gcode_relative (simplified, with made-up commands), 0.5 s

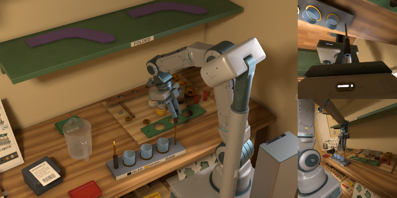R 369 53 206, -39 -18 -91, 36 -93 3, 19. Base. Camera -764 872 1328, 68 -41 -60, -53 -85 -1

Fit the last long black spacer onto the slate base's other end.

G91 G1 X0.9 Y-1.7 Z-19.8 A0.8 B0.3 C0.1 S12.8
